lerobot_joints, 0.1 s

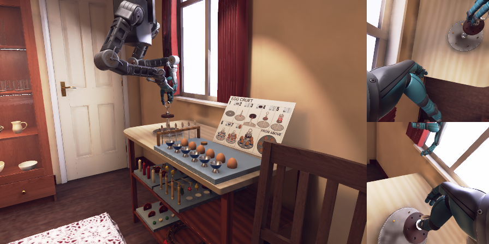R joints -22 35 -45 123 16 -46 -14, 197 -44 211, -1 0 -100, 44 90 0, 50, tips 15 14 124, 24 79 126, 7 79 125, -10 40 66. L joints -39 19 -7 138 9 -104 12, 143 241 284, -70 11 -71, -71 5 70, 96, tips 15 12 123, 21 -106 124, 4 -106 125, -13 -107 122. Torso joints 714. Base. Camera 530 -1706 436, -13 97 -21, 99 13 -1
{"right_j1.pos": -21.6, "right_j2.pos": 35.5, "right_j3.pos": -45.0, "right_j4.pos": 122.6, "right_j5.pos": 15.9, "right_j6.pos": -46.3, "right_j7.pos": -14.2, "right_grip.pos": 52, "right_thumb_x.pos": 14.7, "right_thumb_y.pos": 14.1, "right_thumb_z.pos": 124.3, "right_index_x.pos": 23.5, "right_index_y.pos": 78.9, "right_index_z.pos": 125.7, "right_middle_x.pos": 6.7, "right_middle_y.pos": 78.8, "right_middle_z.pos": 125.3, "right_ring_x.pos": -10.2, "right_ring_y.pos": 40.2, "right_ring_z.pos": 66.3, "left_j1.pos": -38.9, "left_j2.pos": 18.6, "left_j3.pos": -7.2, "left_j4.pos": 138.0, "left_j5.pos": 9.1, "left_j6.pos": -104.2, "left_j7.pos": 12.2, "left_grip.pos": 100, "left_thumb_x.pos": 15.1, "left_thumb_y.pos": 12.0, "left_thumb_z.pos": 123.1, "left_index_x.pos": 21.1, "left_index_y.pos": -105.7, "left_index_z.pos": 124.2, "left_middle_x.pos": 4.0, "left_middle_y.pos": -106.2, "left_middle_z.pos": 125.3, "left_ring_x.pos": -12.5, "left_ring_y.pos": -106.9, "left_ring_z.pos": 121.6, "t1.pos": 714.4, "forward.pos": 0.0, "left.pos": 0.0, "turn_left.pos": 0.0}

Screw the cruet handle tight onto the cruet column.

{"right_j1.pos": -15.4, "right_j2.pos": 33.4, "right_j3.pos": -49.0, "right_j4.pos": 120.1, "right_j5.pos": 20.1, "right_j6.pos": -49.2, "right_j7.pos": -18.9, "right_grip.pos": 52, "right_thumb_x.pos": 14.7, "right_thumb_y.pos": 13.6, "right_thumb_z.pos": 124.4, "right_index_x.pos": 23.5, "right_index_y.pos": 78.9, "right_index_z.pos": 125.7, "right_middle_x.pos": 6.3, "right_middle_y.pos": 78.7, "right_middle_z.pos": 124.9, "right_ring_x.pos": -10.2, "right_ring_y.pos": 40.2, "right_ring_z.pos": 66.2, "left_j1.pos": -38.9, "left_j2.pos": 18.6, "left_j3.pos": -7.1, "left_j4.pos": 138.0, "left_j5.pos": 9.2, "left_j6.pos": -104.2, "left_j7.pos": 12.1, "left_grip.pos": 100, "left_thumb_x.pos": 15.0, "left_thumb_y.pos": 11.9, "left_thumb_z.pos": 123.1, "left_index_x.pos": 21.1, "left_index_y.pos": -105.6, "left_index_z.pos": 124.2, "left_middle_x.pos": 4.0, "left_middle_y.pos": -106.2, "left_middle_z.pos": 125.3, "left_ring_x.pos": -12.6, "left_ring_y.pos": -106.9, "left_ring_z.pos": 121.5, "t1.pos": 714.4, "forward.pos": 0.1, "left.pos": -0.2, "turn_left.pos": 0.0}
